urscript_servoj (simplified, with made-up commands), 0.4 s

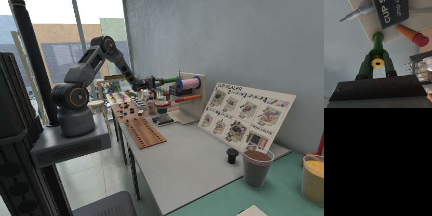R joints -37 42 101 45 -62 77, 619 277 275, 100 -2 0, 0 20 -98, 28. Torso joints 510. Base. Camera 151 -766 452, 39 87 -32, 90 -43 -7
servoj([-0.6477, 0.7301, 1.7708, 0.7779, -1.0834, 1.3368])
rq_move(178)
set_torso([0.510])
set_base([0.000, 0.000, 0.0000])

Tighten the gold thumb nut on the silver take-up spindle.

servoj([-0.6479, 0.7305, 1.7700, 0.7786, -1.0837, 2.0851])
rq_move(204)
set_base([0.000, 0.000, -0.0001])
